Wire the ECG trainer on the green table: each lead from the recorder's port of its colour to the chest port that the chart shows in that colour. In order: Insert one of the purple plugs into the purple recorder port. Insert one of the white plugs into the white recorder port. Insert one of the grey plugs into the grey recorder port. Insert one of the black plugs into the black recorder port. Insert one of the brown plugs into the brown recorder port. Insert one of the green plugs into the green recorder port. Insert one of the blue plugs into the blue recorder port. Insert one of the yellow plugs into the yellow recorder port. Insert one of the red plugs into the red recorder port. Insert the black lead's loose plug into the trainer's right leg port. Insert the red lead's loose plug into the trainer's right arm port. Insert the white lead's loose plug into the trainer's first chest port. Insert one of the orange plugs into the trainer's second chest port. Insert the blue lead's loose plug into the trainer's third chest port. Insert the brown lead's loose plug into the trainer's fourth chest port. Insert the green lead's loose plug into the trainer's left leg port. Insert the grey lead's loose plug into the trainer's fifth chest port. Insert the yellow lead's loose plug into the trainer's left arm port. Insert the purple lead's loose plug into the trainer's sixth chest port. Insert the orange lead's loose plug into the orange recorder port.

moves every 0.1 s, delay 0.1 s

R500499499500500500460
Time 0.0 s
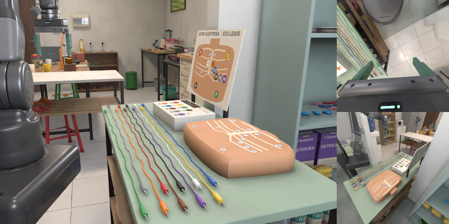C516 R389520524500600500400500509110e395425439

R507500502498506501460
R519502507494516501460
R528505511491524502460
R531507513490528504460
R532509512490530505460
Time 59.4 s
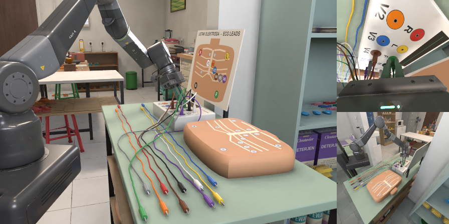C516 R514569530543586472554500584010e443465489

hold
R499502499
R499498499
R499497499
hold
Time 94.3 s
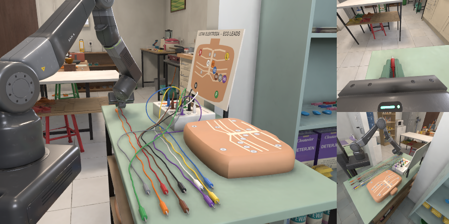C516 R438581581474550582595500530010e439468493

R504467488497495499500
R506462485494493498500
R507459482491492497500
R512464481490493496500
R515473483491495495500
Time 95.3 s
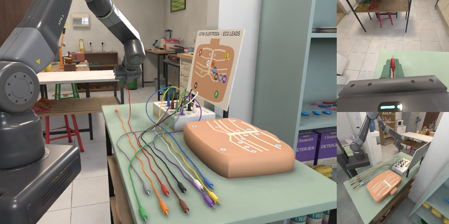C516 R446556570466565568590500544010e432448476

R509495494497499498500
R526488487490496495500
R541483482483493491500
R551483480477493487500
R553487481474494484500
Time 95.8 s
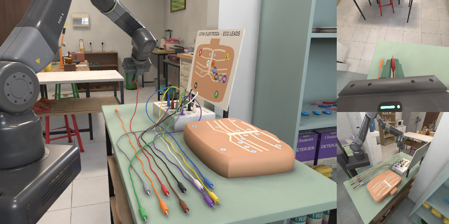C516 R459551564469579552586500551010e433446474

R550490484473495483500
R546492486473496482500
R542495488473496481500
R538498490473497481500
R535502491474498481500
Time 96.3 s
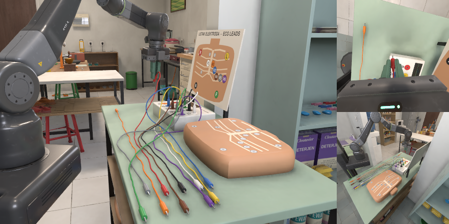C516 R485546557497600505581500558010e436454482

R531506492474498481500
R529510492473498481500
R525517493478499484500
R522524493487499490500
R517526493494499495500
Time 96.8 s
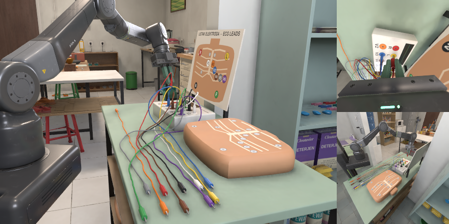C516 R502553553528589463580500560010e438475499

R510526495498500498500
R504520498
hold
hold
R498499499
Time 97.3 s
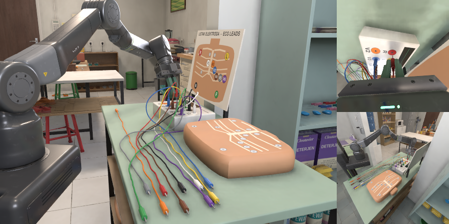C516 R506562552530587460580500560010e441483502

hold
hold
hold
R499503499
R499507498
R499508498
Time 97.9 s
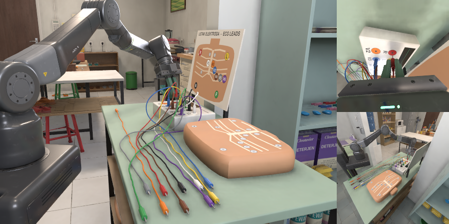C516 R506563552530587460580500560010e441483502

R499508499
R499510499
R499511499
R499511499
R499510499
